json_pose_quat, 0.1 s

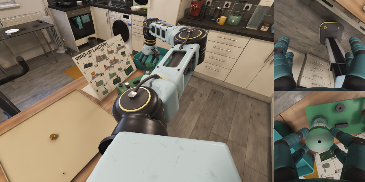R 71 -756 195, 0 0 -100, 84 55 0, 38, tips 19 -27 130, 19 28 131, -19 29 131, -19 -28 131. L 328 226 345, 0 0 -100, 0 -100 0, 112, tips 19 66 131, 19 -66 131, -19 -66 131, -19 66 131. Base. Head -83 44. Camera 61 -83 622, 9 -71 -69, -99 -12 0
{"right": {"position": [0.071, -0.756, 0.195], "rotation": [0.001, -0.475, -0.880, 0.001], "gripper": 0.038, "thumb": [0.019, -0.027, 0.130], "index": [0.019, 0.028, 0.131], "middle": [-0.019, 0.029, 0.131], "ring": [-0.019, -0.028, 0.131]}, "left": {"position": [0.328, 0.226, 0.345], "rotation": [0.000, -1.000, 0.000, 0.000], "gripper": 0.112, "thumb": [0.019, 0.066, 0.131], "index": [0.019, -0.066, 0.131], "middle": [-0.019, -0.066, 0.131], "ring": [-0.019, 0.066, 0.131]}, "base": [0.000, 0.000, 0.000], "head": [-1.450, 0.767]}

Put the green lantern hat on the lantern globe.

{"right": {"position": [0.071, -0.756, 0.191], "gripper": 0.023, "thumb": [0.019, -0.017, 0.128], "index": [0.019, 0.011, 0.127], "middle": [-0.019, 0.013, 0.126], "ring": [-0.019, -0.012, 0.127]}, "head": [-1.448, 0.766]}
